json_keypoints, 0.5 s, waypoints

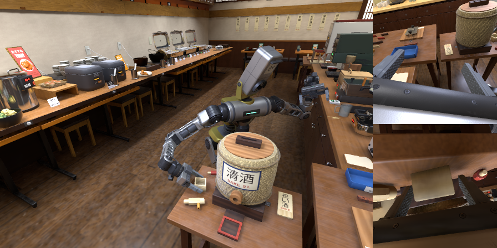R 315 -413 726, 35 74 -58, -90 43 0, 86. L 265 277 1057, 71 -64 -30, -70 -61 -37, 110. Base. Camera 1010 -701 1446, -85 27 -45, 32 95 -3
{"right": {"points": [273.3, -501.4, 795.5, 362.9, -435.2, 726.2, 267.3, -389.9, 726.6]}, "left": {"points": [180.6, 354.3, 1092.5, 219.7, 237.9, 1032.9, 311.3, 316.6, 1080.8]}, "base": [0.0, 0.0, 0.000]}

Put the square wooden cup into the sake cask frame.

{"right": {"points": [272.4, -501.2, 795.1, 345.5, -427.0, 726.7, 284.7, -398.1, 726.2]}, "left": {"points": [180.5, 354.3, 1093.4, 219.6, 237.9, 1033.8, 311.2, 316.6, 1081.7]}, "base": [0.0, -0.1, -0.001]}
